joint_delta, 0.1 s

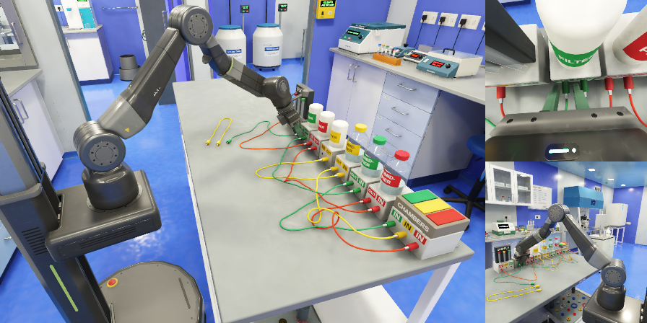R joints -9 55 68 -18 32 33, 775 20 38, 46 -8 -88, -19 -98 -1, 27. Torso joints 469. Base. Camera 125 -812 547, 37 77 -53, 90 -44 -2

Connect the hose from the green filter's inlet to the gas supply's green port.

R498488507502506499500 B500500500
